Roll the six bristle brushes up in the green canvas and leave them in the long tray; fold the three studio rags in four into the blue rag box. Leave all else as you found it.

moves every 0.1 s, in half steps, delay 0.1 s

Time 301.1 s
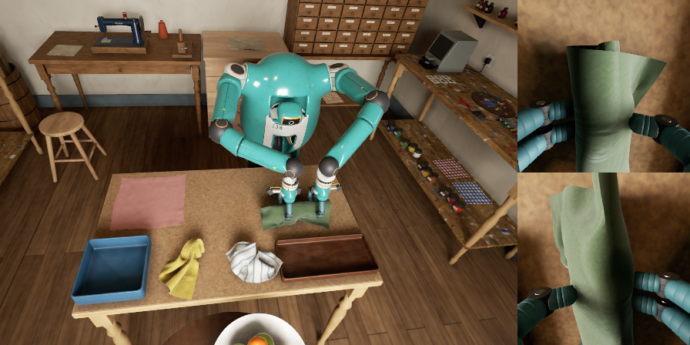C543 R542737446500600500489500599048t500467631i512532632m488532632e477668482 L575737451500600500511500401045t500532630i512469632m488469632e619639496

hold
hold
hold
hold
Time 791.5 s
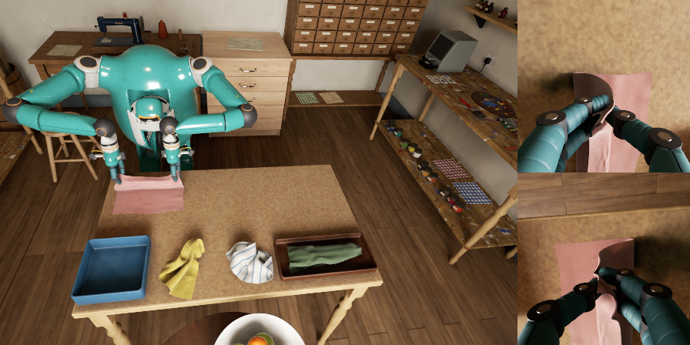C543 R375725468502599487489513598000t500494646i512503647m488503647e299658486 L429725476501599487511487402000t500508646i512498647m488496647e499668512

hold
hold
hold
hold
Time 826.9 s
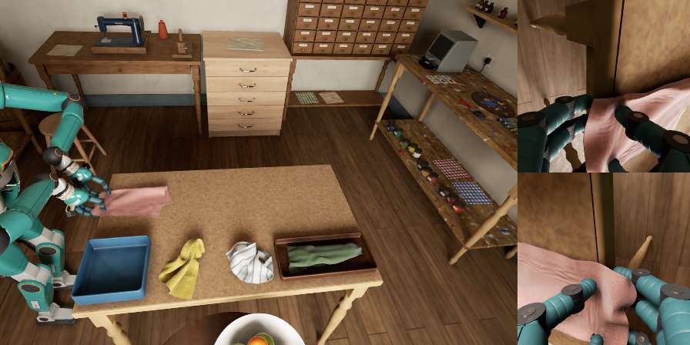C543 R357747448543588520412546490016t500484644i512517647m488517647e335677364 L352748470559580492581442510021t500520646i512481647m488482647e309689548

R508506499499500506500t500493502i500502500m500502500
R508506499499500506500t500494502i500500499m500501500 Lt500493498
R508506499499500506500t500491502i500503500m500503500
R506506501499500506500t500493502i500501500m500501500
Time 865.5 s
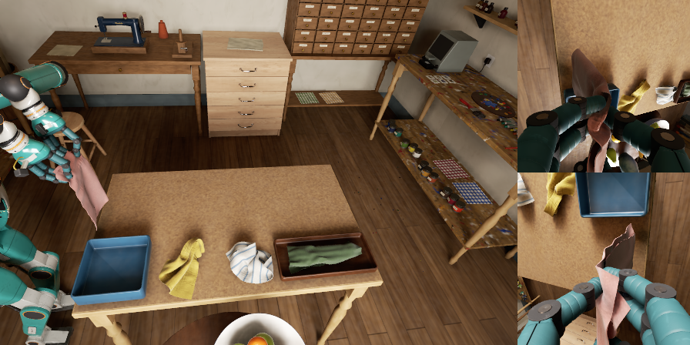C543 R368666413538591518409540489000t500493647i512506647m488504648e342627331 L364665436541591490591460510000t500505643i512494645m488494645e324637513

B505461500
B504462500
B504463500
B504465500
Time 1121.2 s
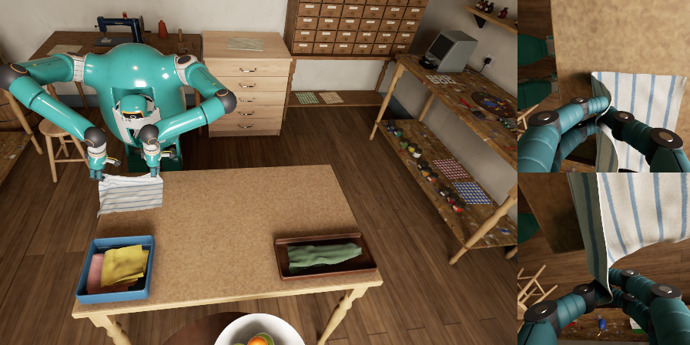C543 R355726472476595517495516402000t500496643i512506645m488507645e310631485 L408725480488597521511522403000t500505643i512496644m488494645e477654506

R506518467510498497500 L506518468512500501500
R506518468510498497500 L505518472512500499500
R506518470508498499500 L505518472510500499500
R508520471508498499500 L505520472512500501500
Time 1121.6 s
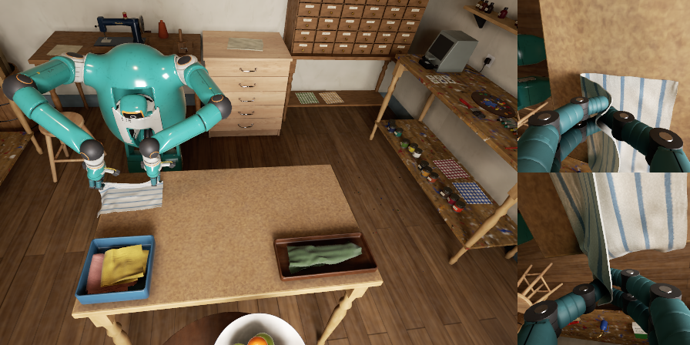C543 R356729466477594524495524403000t500496643i512506645m488507645e312637483 L409728474488595529511530405000t500505643i512496644m488494645e473657504

R508522471508498499500 L505524472512500501500
R506524470508498499500 L505526472512502499500
R506524470508498497500 L505528472512502499500
R505526472506500497500 L503528474510500501500
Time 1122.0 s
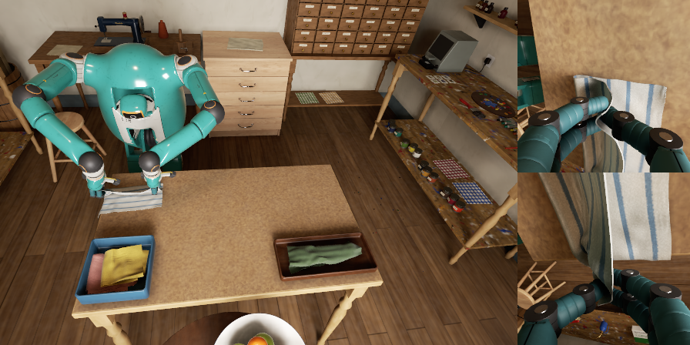C543 R357734459477593530497530405000t500496643i512506645m488507645e317645482 L410733468488592538510539408000t500505643i512496644m488495645e466662501

R505524474506500499500 L505526476510500501500
R505522476506498499500 L505522478508500499500
R504518480504498499500 L504518482506500499500
R502514484 L502514486506500501500
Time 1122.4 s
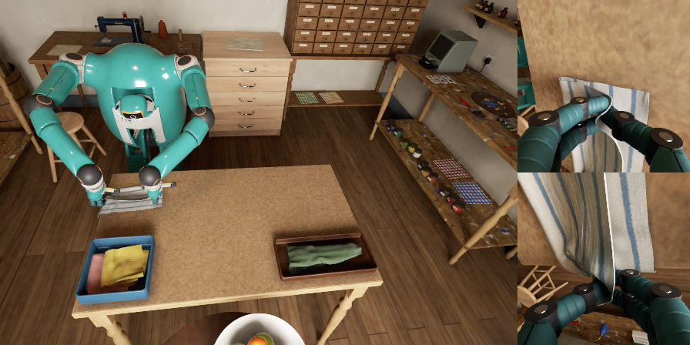C543 R359739454478591535498536407000t500496643i512506645m488507645e324655482 L411739463488588545510547412000t500505643i512496644m488495645e455668498

R501508490500500500500 L501508492
L500504498
hold
hold
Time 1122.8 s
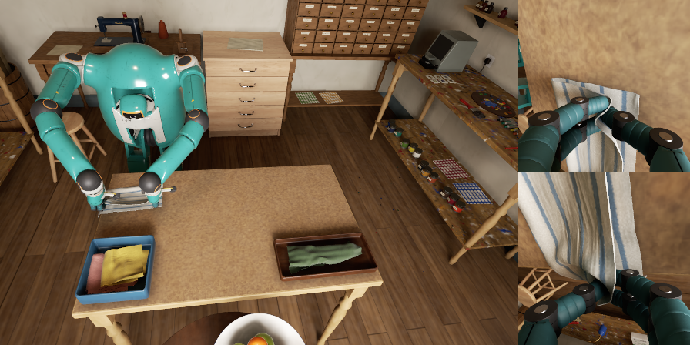C543 R359741452478591536498536407000t500496643i512506645m488507645e325657482 L411740461487587547510549413000t500505643i512496644m488495645e452669497

R500500500
R500502500500498496500 L500504498
R500506498501498494500 L500508498
R500508496501498494500 L502510498
R502506496499498494500 L502508496
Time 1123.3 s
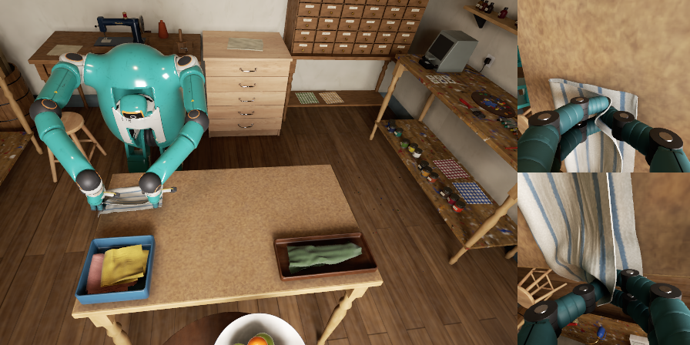C543 R359741452480591536500537407000t500496643i512506645m488507645e325657482 L411741461487587547510548413000t500505643i512496644m488495645e452670497

R502502496499496496500t500510495i500492496m500490495
R500500496499496496500t500499500i500499500m500498499 L500502498
R500500496499496496500t500493503i500504502m500503501 L500502496498500498500t500490494i500507497m500508496
R499498494498496498500t500490503i500507502m500505501 L501500494t500500499i500498501m500500499
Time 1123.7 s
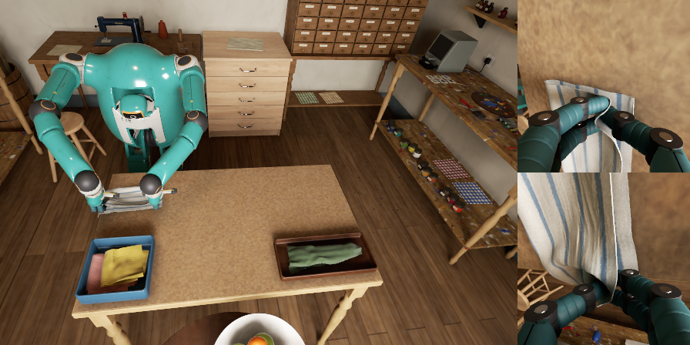C543 R359742451482592535503536407000t500495643i512506645m488508646e324657482 L412742460487587547510548413000t500505643i512496644m488495645e451670497

R501498494496496498500t500490502i500507501m500506501e500490498 L501498494496500500500t500507502i500492503m500494502
R501498494496496498500t500494501e500488498 L503498494496500500500t500509502i500490503m500492502
R501500494496496498500 L503498494496500500500t500510502i500491502m500492502
R501500494496496498500t500498500i500503500m500503500 L501498492494500499500t500506501
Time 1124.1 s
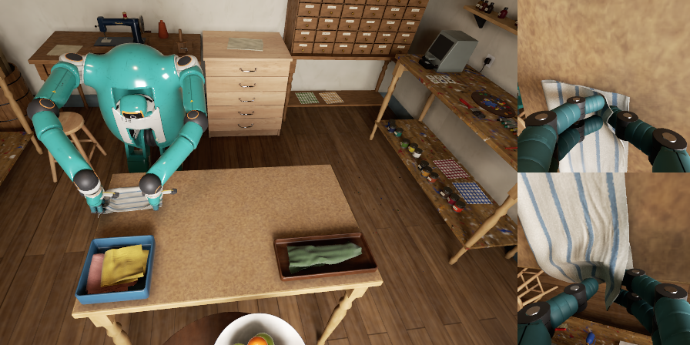C543 R359742450483593532507534406011t500485645i512513647m488513647e323656481 L412742459488588545510546412002t500510645i512491646m488491646e451670497

R501498494496496498500t500499500i500502500m500502500 L501498492494500499500i500497500
R501498494496498498500t500498500i500503500m500503500 L501500494494500499500t500502500i500498500m500498500
R501500494496498498500t500498500 L501500494494500499500t500501500
R501500492496498498500t500497500i500503500m500503500 L501498492494500499500t500502500i500498500m500498500
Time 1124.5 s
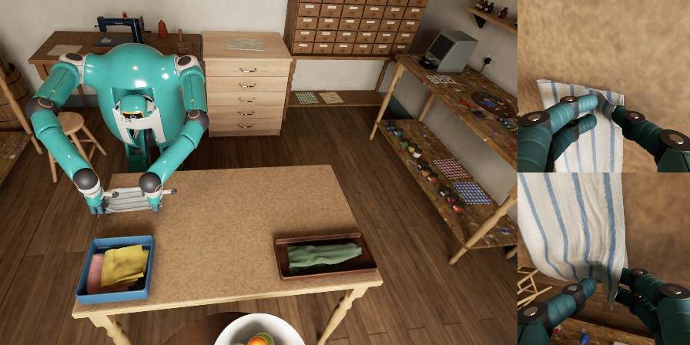C543 R359742448484594529510531405016t500483646i512516647m488516647e322655481 L412742457489591541510542410014t500516646i512485647m488485647e453669497

R501500492494500499500t500498500i500502500m500502500 L501498492492500499500
R499500492492502499500t500498500i500502500m500502500 L501500494490500499500t500502500i500498500m500498500
R499500494490500497500 L501500494490500499500
R499500494490500497500t500498500i500502500m500502500 L501500492488500499500t500502500i500498500m500498500
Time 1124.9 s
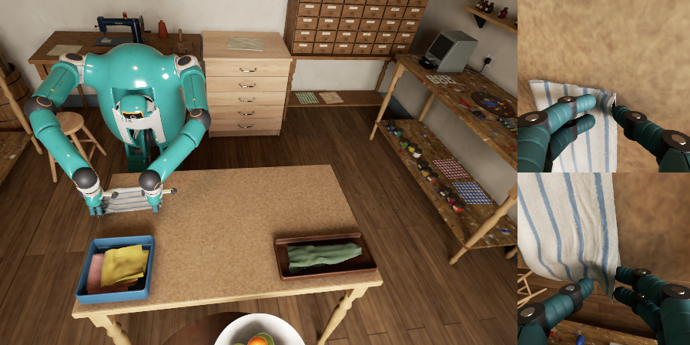C543 R359742446485596524511526404021t500481646i512518647m488518647e320653481 L412742456489593535511536407018t500518646i512483647m488483647e455667498

R501500492490500499500 L501500492486500496500
R501502492488500499500t500498500i500502500m500502500 L501500492486500496500t500502500i500498500m500498500
R499500492488500497500i500502500 L503502492486500496500
R499500492488500497500t500498500i500502500m500502500 L501502492484500498500t500502500i500498500m500497500
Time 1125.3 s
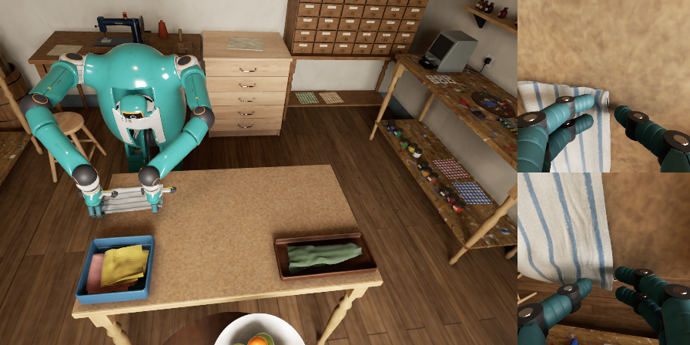C543 R360742444487598516511517402024t500479646i512520647m488520647e318650481 L413742454491596526511527404022t500520646i512481647m488482647e459665498

R499502492488500499500t500498500i500502500m500502500 L501500492484500498500m500498500
R499502492488500499500t500498500i500502500m500502500 L501498494486500496500t500502500i500498500m500498500
R499500492488502497500 L501500492488500497500
R499500492490502497500t500499500m500502500 L499500492488500497500t500502500i500498500m500498500
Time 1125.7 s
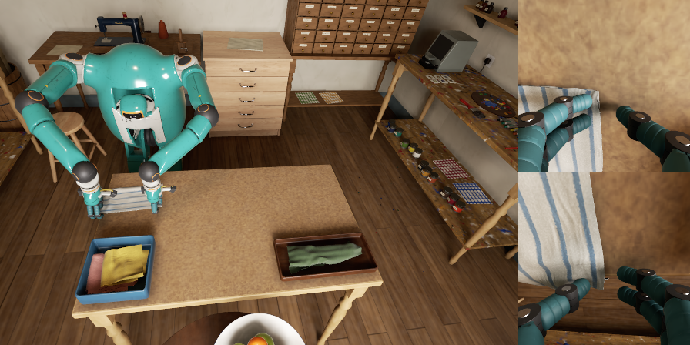C543 R359742442489599507511509401029t500477646i512522647m488522647e315648481 L413742452493599515511516402026t500522646i512479647m488479647e462663499

R499500492490500497500t500499500i500501500m500501500 L499500494488500499500t500501500
R501500492490500497500t500499500i500501500m500501500 L501498494488500499500t500501500
R501498492490500497500t500499500m500501500 L501498492490500497500
R499500494490500499500t500499500i500501500 L501500492490500497500t500501500i500498500m500499500
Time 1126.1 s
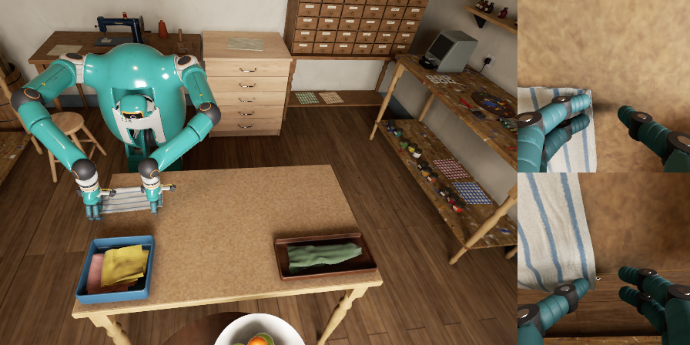C543 R359742441491600501511502401030t500476646i512523647m488523647e314647482 L413742450494600508511508401028t500523646i512478647m488478647e464662500

R497500494490500499500t500499500i500501500m500501500 L499500494490500497500t500501500
R499498494492500499500t500499500i500501500m500501500 L501498494490500499500
R501494492492500499500 L501494492490500499500
R501488494492500499500 L503490494492500499500t500501500m500499500
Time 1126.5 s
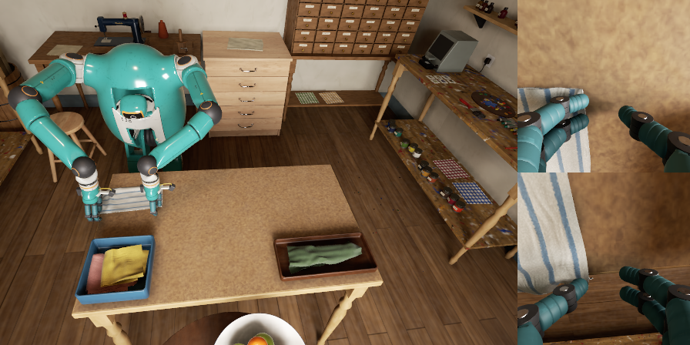C543 R359742439492599494511495401032t500475646i512524647m488524647e313645482 L413742449496600500511500401030t500524646i512476647m488477647e465661500

R501482494492500499500 L503482494492500499500
R500478496492500499500t500499500i500501500m500501500 L500476498492500499500t500502500i500499500m500498500
R500476504492502497500 L498474502492500499500e508474503
R497472510495506495500t500498500i500502500m500502500 L497472506492500499500i500498500
